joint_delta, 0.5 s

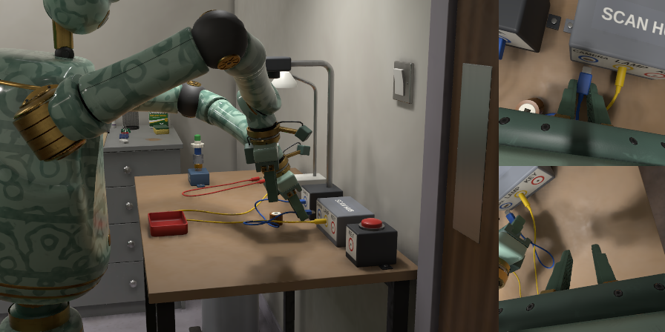R joints 130 18 -126 103 -89 60 -107, 504 -55 146, 17 13 -98, -24 -95 -17, 30. L joints 95 23 -103 89 80 -79 99, 612 97 46, 47 2 -88, 1 -100 -2, 16. Torso joints 280. Base. Camera 191 -1355 503, 19 96 -22, 98 -20 -1

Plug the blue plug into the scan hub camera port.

L492493500482493509484484 B500500500
